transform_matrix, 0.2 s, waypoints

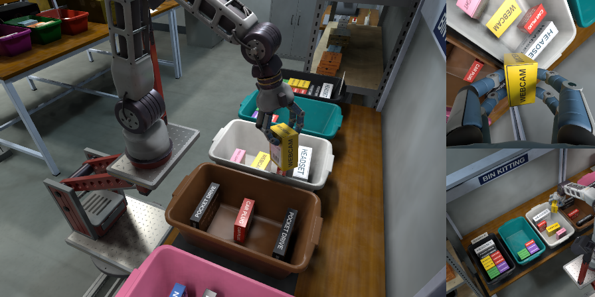R 739 16 278, 32 6 -95, 66 70 26, 46, tips 18 -31 146, 18 31 146, -18 31 146, -18 -31 146. Base. Camera 836 -613 731, -31 70 -64, 92 40 0
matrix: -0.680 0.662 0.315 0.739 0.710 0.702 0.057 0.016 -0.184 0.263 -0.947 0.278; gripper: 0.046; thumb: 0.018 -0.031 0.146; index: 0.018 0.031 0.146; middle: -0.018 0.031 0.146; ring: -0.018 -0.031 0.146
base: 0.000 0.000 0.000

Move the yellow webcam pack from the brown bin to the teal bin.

matrix: -0.874 0.372 0.312 0.733 0.416 0.905 0.086 0.079 -0.250 0.205 -0.946 0.279; gripper: 0.031; thumb: 0.018 -0.022 0.144; index: 0.018 0.018 0.143; middle: -0.018 0.019 0.143; ring: -0.018 -0.018 0.143
